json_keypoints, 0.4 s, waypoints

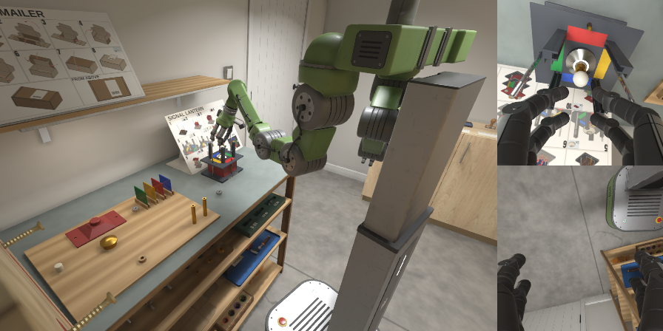R 164 -463 89, 0 0 -100, 0 100 0, 126, tips 18 -74 147, 18 74 147, -18 74 147, -18 -74 147. L 644 126 174, 34 16 -93, -43 90 0, 27, tips 18 22 147, 18 -22 147, -18 -21 147, -18 21 147. Base. Camera -272 745 635, 66 -58 -48, -65 -76 3
{"right": {"points": [164.2, -463.4, 209.3, 163.9, -536.5, 89.4, 163.7, -390.4, 89.3], "thumb": [18.4, -73.8, 146.7], "index": [18.4, 73.7, 146.7], "middle": [-18.4, 73.7, 146.7], "ring": [-18.4, -73.7, 146.7]}, "left": {"points": [603.5, 106.2, 285.1, 633.8, 146.8, 173.7, 654.0, 104.2, 173.7], "thumb": [18.5, 21.5, 146.5], "index": [18.4, -21.7, 146.9], "middle": [-18.4, -21.0, 146.7], "ring": [-18.4, 21.2, 146.5]}, "base": [0.0, 0.0, 0.000]}

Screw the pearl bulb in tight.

{"right": {"points": [163.6, -462.8, 209.7, 164.2, -536.0, 89.9, 164.0, -389.9, 89.6], "index": [18.4, 73.6, 146.7], "middle": [-18.4, 73.6, 146.7]}, "left": {"points": [615.2, 92.5, 269.3, 619.5, 143.2, 158.1, 659.1, 118.3, 158.2], "thumb": [18.4, 22.4, 146.8], "index": [18.4, -21.9, 146.3], "middle": [-18.4, -21.2, 147.1], "ring": [-18.4, 20.9, 146.4]}, "base": [0.2, 0.3, 0.000]}
